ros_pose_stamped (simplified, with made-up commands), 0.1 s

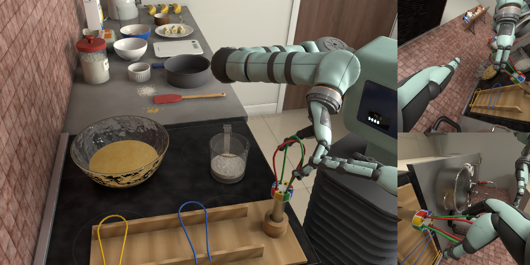R 471 -28 218, 63 -31 -71, 46 89 1, 70, tips 12 -2 105, 18 81 106, 3 80 105. L 542 139 282, 14 -45 -88, -27 84 -47, 24, tips 47 -87 62, 22 -118 84, 3 -130 85. Base. Camera 927 267 657, -49 -64 -59, -79 61 0
right_pose: {position: {x: 0.4709, y: -0.0283, z: 0.2183}, orientation: {x: 0.221, y: 0.899, z: -0.083, w: 0.369}}
right_gripper: {position: 0.0699}
right_thumb: {thumb_x: 0.0122, thumb_y: -0.0020, thumb_z: 0.1046}
right_index: {index_x: 0.0176, index_y: 0.0807, index_z: 0.1057}
right_middle: {middle_x: 0.0034, middle_y: 0.0802, middle_z: 0.1050}
left_pose: {position: {x: 0.5424, y: 0.1389, z: 0.2820}, orientation: {x: -0.151, y: 0.958, z: -0.241, w: 0.036}}
left_gripper: {position: 0.0241}
left_thumb: {thumb_x: 0.0467, thumb_y: -0.0873, thumb_z: 0.0624}
left_index: {index_x: 0.0218, index_y: -0.1182, index_z: 0.0844}
left_middle: {middle_x: 0.0032, middle_y: -0.1297, middle_z: 0.0850}
base: {forward: 0.0000, left: 0.0000, turn_left: 0.000}

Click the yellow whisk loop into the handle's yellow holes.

right_pose: {position: {x: 0.4572, y: -0.0204, z: 0.2415}, orientation: {x: 0.239, y: 0.903, z: -0.085, w: 0.347}}
right_gripper: {position: 0.0704}
right_thumb: {thumb_x: 0.0123, thumb_y: -0.0022, thumb_z: 0.1046}
right_index: {index_x: 0.0176, index_y: 0.0809, index_z: 0.1057}
right_middle: {middle_x: 0.0034, middle_y: 0.0799, middle_z: 0.1049}
left_pose: {position: {x: 0.5421, y: 0.1392, z: 0.2822}, orientation: {x: -0.151, y: 0.958, z: -0.241, w: 0.036}}
left_gripper: {position: 0.0242}
left_thumb: {thumb_x: 0.0467, thumb_y: -0.0873, thumb_z: 0.0623}
left_index: {index_x: 0.0228, index_y: -0.1201, index_z: 0.0817}
left_middle: {middle_x: 0.0032, middle_y: -0.1309, middle_z: 0.0841}
base: {forward: 0.0001, left: 0.0000, turn_left: 0.000}
